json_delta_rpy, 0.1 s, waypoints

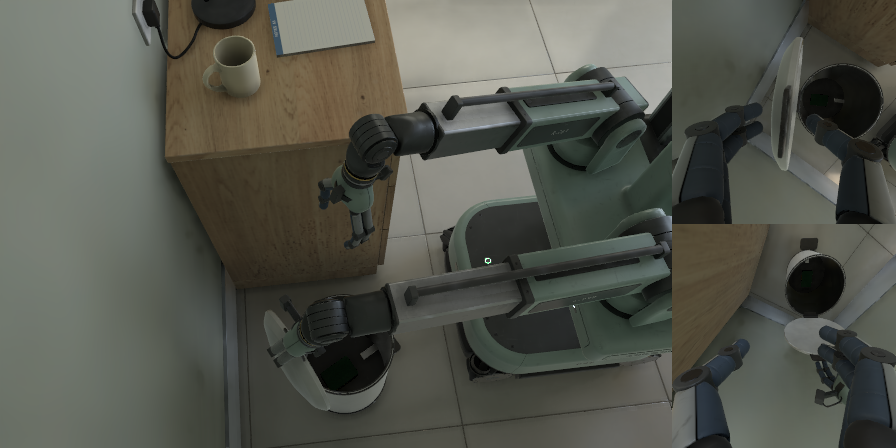R 617 20 749, 24 9 -97, -50 86 -5, 77, tips 0 -48 146, 12 46 147, -12 47 147. L 729 209 602, 29 -11 -95, -84 -50 -20, 48, tips 0 34 146, 12 -32 147, -12 -32 147. Camera 656 497 1735, -3 -43 -90, -99 11 -2

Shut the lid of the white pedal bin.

{"right": {"position": {"x": 0.6, "y": -40.3, "z": 95.0}, "rotation": {"roll": -1.1, "pitch": -0.4, "yaw": -0.1}, "thumb": {"thumb_x": 0.0, "thumb_y": -0.6, "thumb_z": -0.1}, "index": {"index_x": 0.0, "index_y": 0.5, "index_z": 0.0}, "middle": {"middle_x": 0.0, "middle_y": 0.5, "middle_z": 0.0}}, "left": {"position": {"x": -54.0, "y": -34.3, "z": -10.0}, "rotation": {"roll": 7.6, "pitch": 3.2, "yaw": -1.2}, "grip": 0.39, "thumb": {"thumb_x": 0.0, "thumb_y": 0.9, "thumb_z": -0.3}, "index": {"index_x": 0.0, "index_y": -0.2, "index_z": 0.3}, "middle": {"middle_x": 0.0, "middle_y": -0.2, "middle_z": 0.3}}}
